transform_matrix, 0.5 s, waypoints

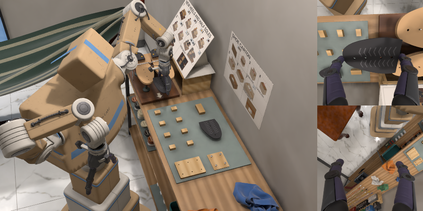R 279 -238 500, 0 0 -100, 0 100 0, 126, tips 0 -74 146, 0 74 147. L 61 585 181, 0 1 -100, -75 66 0, 126, tips 0 78 144, 0 -72 146. Base. Camera 818 -795 1619, -35 61 -72, 86 51 1
right matrix: -1.000 0.000 -0.003 0.279 0.000 1.000 -0.002 -0.238 0.003 -0.002 -1.000 0.500; gripper: 0.126; thumb: 0.000 -0.074 0.146; index: 0.000 0.074 0.147
left matrix: -0.663 -0.748 0.005 0.061 -0.748 0.663 0.005 0.585 -0.007 0.000 -1.000 0.181; gripper: 0.126; thumb: 0.000 0.078 0.144; index: 0.000 -0.072 0.146
base: 0.000 0.000 0.000

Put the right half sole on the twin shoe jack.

right matrix: -1.000 0.000 -0.002 0.279 0.000 1.000 -0.002 -0.238 0.002 -0.002 -1.000 0.500
left matrix: -0.656 -0.754 0.005 -0.057 -0.754 0.656 0.005 0.622 -0.007 0.000 -1.000 0.182; gripper: 0.118; thumb: 0.000 0.072 0.146; index: 0.000 -0.065 0.148
